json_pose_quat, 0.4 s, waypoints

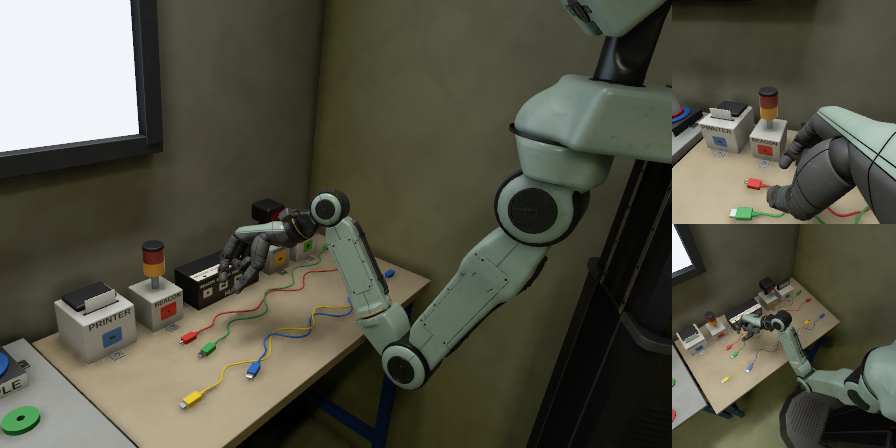R 613 -97 140, 30 47 -83, 87 -50 3, 14, tips 19 33 149, 21 79 150, 8 53 90, -13 48 79. Base. Camera 283 722 666, 14 -91 -40, -98 -19 10
{"arm": {"position": [0.613, -0.097, 0.140], "rotation": [0.132, -0.825, -0.484, -0.260], "gripper": 0.014, "thumb": [0.019, 0.033, 0.149], "index": [0.021, 0.079, 0.150], "middle": [0.008, 0.053, 0.090], "ring": [-0.013, 0.048, 0.079]}, "base": [0.000, 0.000, 0.000]}

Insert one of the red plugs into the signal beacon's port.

{"arm": {"position": [0.613, -0.097, 0.109], "thumb": [0.020, 0.033, 0.148], "index": [0.020, 0.080, 0.150], "ring": [-0.013, 0.049, 0.080]}}
